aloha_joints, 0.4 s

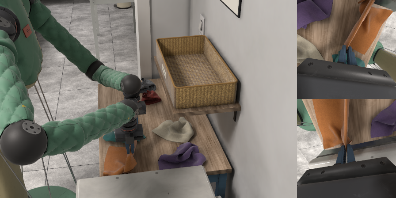R joints 56 72 -87 124 66 -67 -35, 536 -360 908, 1 9 -100, 100 1 1, 6. L joints 35 8 -64 104 40 -99 -16, 567 -210 908, 0 -20 -98, -100 -1 0, 5. Torso joints 855. Base. Camera 495 -1550 1871, 9 85 -52, 99 -12 -3
[0.610, 0.141, -1.111, 1.819, 0.698, -1.729, -0.282, 0.05, 0.972, 1.258, -1.523, 2.168, 1.154, -1.171, -0.614, 0.06, 0.855, 0.000, 0.000, 0.000]

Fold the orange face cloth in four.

[0.639, 0.180, -1.082, 1.954, 0.768, -1.805, -0.217, 0.06, 1.020, 1.303, -1.465, 2.231, 1.265, -1.210, -0.634, 0.06, 0.856, 0.000, 0.000, 0.000]
